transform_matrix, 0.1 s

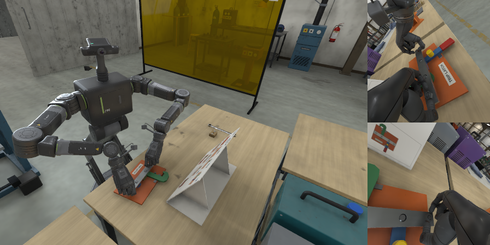R 537 -209 32, -1 -1 -100, 99 -12 -1, 14, tips 17 27 106, 18 67 108, 7 44 70, -10 41 62, -22 40 55. L 471 -23 31, 0 0 -100, -39 92 0, 14, tips 18 -27 107, 18 -67 108, 7 -44 69, -10 -40 62, -21 -39 56. Base. Camera 1084 -479 818, -55 63 -56, 73 69 6
right matrix: 0.119 0.993 -0.006 0.537 0.993 -0.119 -0.008 -0.209 -0.008 -0.005 -1.000 0.032; gripper: 0.014; thumb: 0.017 0.027 0.106; index: 0.018 0.067 0.108; middle: 0.007 0.044 0.070; ring: -0.010 0.041 0.062; little: -0.022 0.040 0.055
left matrix: -0.922 -0.388 -0.002 0.471 -0.388 0.922 0.003 -0.023 0.001 0.003 -1.000 0.031; gripper: 0.014; thumb: 0.018 -0.027 0.107; index: 0.018 -0.067 0.108; middle: 0.007 -0.044 0.069; ring: -0.010 -0.040 0.062; little: -0.021 -0.039 0.056
base: 0.000 0.000 0.000

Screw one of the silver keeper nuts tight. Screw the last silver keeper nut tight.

right matrix: -0.199 0.980 -0.005 0.538 0.980 0.199 -0.003 -0.209 -0.002 -0.005 -1.000 0.032; gripper: 0.013; middle: 0.006 0.043 0.073; ring: -0.010 0.041 0.064; little: -0.022 0.040 0.057
left matrix: -0.746 -0.666 -0.004 0.470 -0.666 0.746 0.004 -0.023 0.001 0.006 -1.000 0.031; gripper: 0.013; thumb: 0.018 -0.027 0.106; index: 0.017 -0.067 0.108; middle: 0.007 -0.044 0.073; ring: -0.010 -0.041 0.064; little: -0.021 -0.039 0.057
